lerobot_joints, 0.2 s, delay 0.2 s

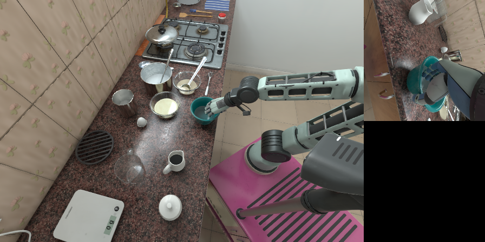R joints -43 -25 -6 139 5 31 -47, 529 128 84, 28 -20 -94, 29 95 -12, 46, tips 12 10 104, 18 68 105, 3 69 105, -10 69 102, -23 71 92. Camera 219 500 742, 46 -27 -85, -52 -86 -1
{"j1.pos": -43.3, "j2.pos": -24.9, "j3.pos": -6.5, "j4.pos": 139.2, "j5.pos": 5.1, "j6.pos": 31.3, "j7.pos": -47.4, "grip.pos": 57, "thumb_x.pos": 12.5, "thumb_y.pos": 10.1, "thumb_z.pos": 104.3, "index_x.pos": 17.7, "index_y.pos": 68.4, "index_z.pos": 105.3, "middle_x.pos": 3.4, "middle_y.pos": 68.6, "middle_z.pos": 104.8, "ring_x.pos": -10.5, "ring_y.pos": 69.0, "ring_z.pos": 102.3, "little_x.pos": -23.0, "little_y.pos": 70.6, "little_z.pos": 91.7}

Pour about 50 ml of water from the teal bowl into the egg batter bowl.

{"j1.pos": -44.1, "j2.pos": -23.4, "j3.pos": -7.5, "j4.pos": 141.7, "j5.pos": 5.8, "j6.pos": 27.2, "j7.pos": -48.5, "grip.pos": 57, "thumb_x.pos": 13.1, "thumb_y.pos": 9.6, "thumb_z.pos": 104.1, "index_x.pos": 17.6, "index_y.pos": 68.1, "index_z.pos": 105.3, "middle_x.pos": 3.4, "middle_y.pos": 68.5, "middle_z.pos": 104.9, "ring_x.pos": -10.5, "ring_y.pos": 68.9, "ring_z.pos": 102.3, "little_x.pos": -23.0, "little_y.pos": 71.1, "little_z.pos": 91.8}
